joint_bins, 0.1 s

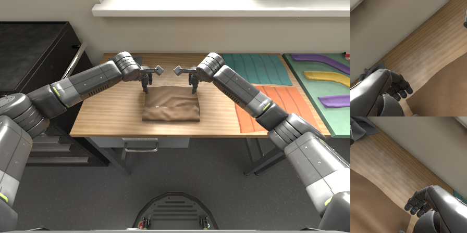R joints 58 20 -56 81 29 -72 44, 616 -80 818, 1 5 -100, 100 8 2, 40, tips 15 20 124, 21 74 125, 4 74 125, -12 75 121, -28 76 109. L joints 72 31 -77 83 43 -61 53, 617 126 819, 1 -4 -100, -100 9 -2, 40, tips 15 -19 124, 21 -74 125, 4 -74 125, -12 -75 122, -28 -77 109. Torso joints 259. Base. Head 0 52. Camera 102 0 1336, 56 0 -83, 0 -100 0

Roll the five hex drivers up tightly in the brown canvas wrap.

128 127 127 126 127 128 128 106 128 128 128 128 128 128 128 128 128 128 128 128 128 128 128 127 127 128 126 127 129 128 107 128 128 128 128 128 128 128 128 128 128 128 128 128 128 128 128 128 128 128 128 128
